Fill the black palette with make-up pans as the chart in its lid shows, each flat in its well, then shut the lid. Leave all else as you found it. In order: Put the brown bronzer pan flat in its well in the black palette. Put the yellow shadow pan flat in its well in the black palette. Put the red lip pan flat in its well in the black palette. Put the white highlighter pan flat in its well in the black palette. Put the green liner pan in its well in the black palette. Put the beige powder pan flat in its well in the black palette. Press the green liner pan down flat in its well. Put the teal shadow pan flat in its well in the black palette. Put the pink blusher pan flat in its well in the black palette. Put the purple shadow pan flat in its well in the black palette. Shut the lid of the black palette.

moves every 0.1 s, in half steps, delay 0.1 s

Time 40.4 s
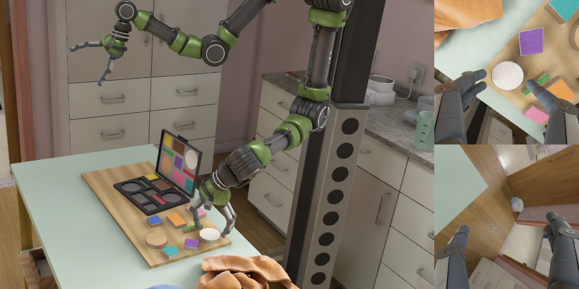C524 R391629690424564486435425511126t500425646i512574647m488574647e501614715 L509703559500600500405500533070t500544645i512457647m488457646e579632619

L498524502
hold
L502510500
L502504500
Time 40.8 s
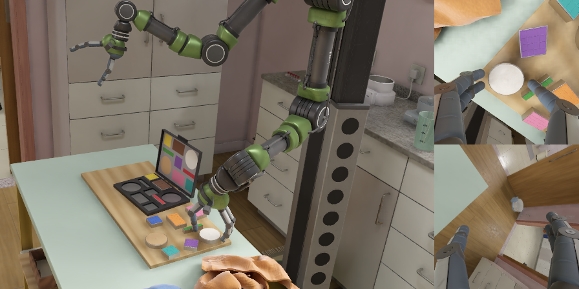C524 R391630690424564486435425511126t500425646i512574647m488574647e501614715 L508706559500600500405500532073t500545645i512456646m488455646e578632619

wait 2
Lt500496500i500504500m500505500
L502504500t500495500i500505500
Lt500495500i500505500m500505500
L502504500t500495500i500505500m500505500
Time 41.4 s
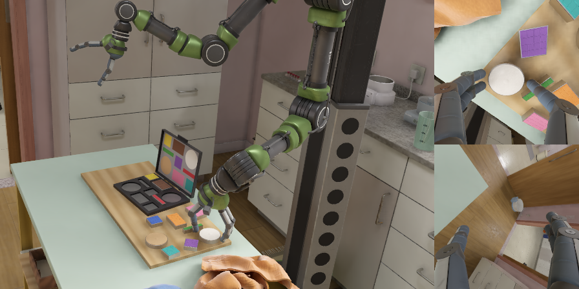C524 R391629690424564486435425511126t500425646i512574647m488574647e501614715 L508706559500600500405500532067t500543645i512458646m488458646e578632619

L502498500t500495500i500505500m500505500
L502490500t500495500i500505500m500505500
L502470502t500499500i500505500m500505500
L499452506t500498500i500501500m500501500
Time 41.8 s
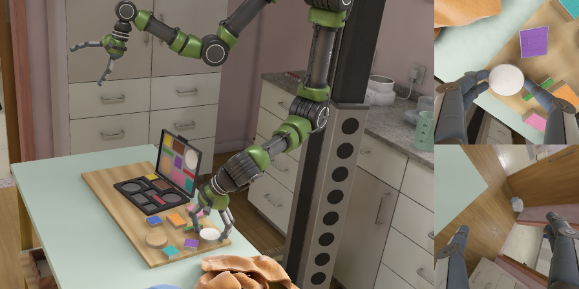C524 R391629690424564486435425511126t500425646i512574647m488574647e501614715 L508706559500600500405500532058t500538645i512463647m488463646e578632619

L487440524500504500500t500494499i500503500m500503500
L469440549500508500500t500490498i500505499m500505499
L448450581500512500500i500506499m500506499
L431464606502516500500t500490499i500508499m500508499
